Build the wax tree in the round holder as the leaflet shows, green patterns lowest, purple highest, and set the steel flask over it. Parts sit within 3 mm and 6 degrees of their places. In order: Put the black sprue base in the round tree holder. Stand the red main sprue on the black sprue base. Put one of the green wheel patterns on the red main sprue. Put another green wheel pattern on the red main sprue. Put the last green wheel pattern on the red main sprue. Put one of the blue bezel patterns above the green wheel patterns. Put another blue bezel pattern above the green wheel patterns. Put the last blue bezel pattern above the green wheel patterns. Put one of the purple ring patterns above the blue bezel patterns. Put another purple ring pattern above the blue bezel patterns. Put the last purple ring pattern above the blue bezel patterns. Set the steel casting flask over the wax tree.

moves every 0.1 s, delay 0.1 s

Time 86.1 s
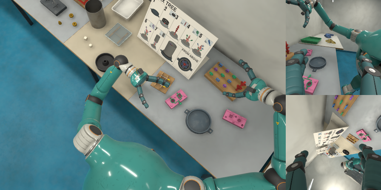C571 R595728345458562567472561426126t500425646i512574647m488574647e624733244 L513754338573506432433490427126t500575645i512426647m488426647e429803344

hold
R508499495501503496500 L495501505500499508500
R518499489502507492500 L488503511499498517500
R529497482504510489500 L477505521499496526500
R536497477504512487500 L467508530499494532500
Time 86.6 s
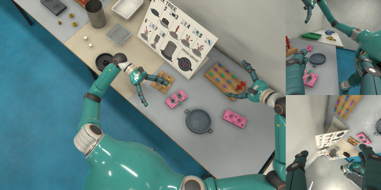C571 R599728343465563570472564428126t500425646i512574647m488574647e624732240 L510755340573515433435482426126t500575645i512426647m488426647e426799347

R538496476503512487500 L460510536499492534500
R536497478503510488500 L457510538500490534500
R530498483502509490500 L457511539501489532500e464447508
R524499486502508491500 L457511539502487530500e461441503
R516499490501506493500 L457511539502485529500e463439497
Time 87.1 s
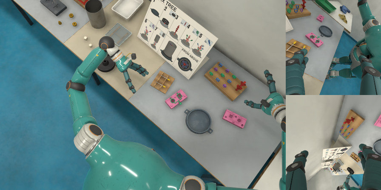C571 R617726333491563577474573437126t500425646i512574647m488574647e623726222 L492760357563551442464453420126t500575645i512426647m488426647e407774355

R510499494501504495500 L457511539503484528500e473443495
R505499497 L457511539505483527500e482450494
R502501499500501499500 L457512539506482526500e488462494
L458513539508480525500e491467494
Re500500501 L459515537508479525500e495478495
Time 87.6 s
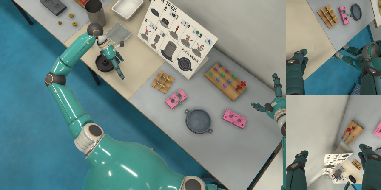C571 R624726329503561579476577441126t500425646i512574647m488574647e622724216 L466768380540584463521453414126t500575645i512426647m488426647e394747353

L460515536510477524500
L462517534512477522500
L468521529512479520500
L476523523512481517500
L487524514509486511500
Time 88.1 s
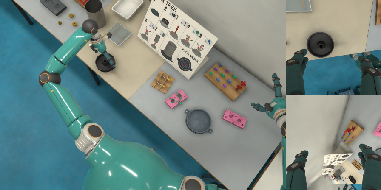C571 R624726329503561579476577441126t500425646i512574647m488574647e622724216 L444777399511599490568485428126t500575645i512426647m488426647e392740351

L494524506506492506500
L498520502503497503500
L500514500
L501507500
hold
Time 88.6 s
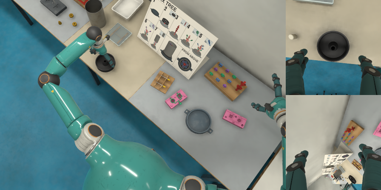C571 R624726329504561579476577441126t500425646i512574647m488574647e622724216 L440787403500600500578500438126t500575645i512426647m488426647e390741350

hold
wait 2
L502510503t500497501i500502501m500502501
L503520506t500487504i500510503m500510503
L503526506t500496501i500503501m500503501
L501525503t500486504i500511503m500511503
